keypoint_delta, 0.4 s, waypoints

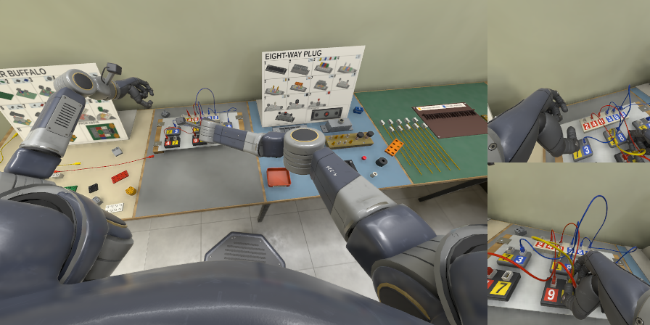R -191 616 494, -40 91 8, 12 -3 99, 0, tips 17 35 105, 19 56 108, 6 44 67, -10 42 58, -22 40 52. L -355 461 543, 50 86 12, 17 4 -98, 19, tips 17 -23 106, 17 -70 107, 6 -44 74, -10 -40 66, -22 -39 60. Base. Camera 664, 0 87 49, 100 0 0

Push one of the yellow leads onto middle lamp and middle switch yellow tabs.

R508481503492496485489496496t501498501i499506499m500500508r500498507l501498506 L500500499499499505501499496t500499500i500501500m499500500r500500500l500500500 B500500500
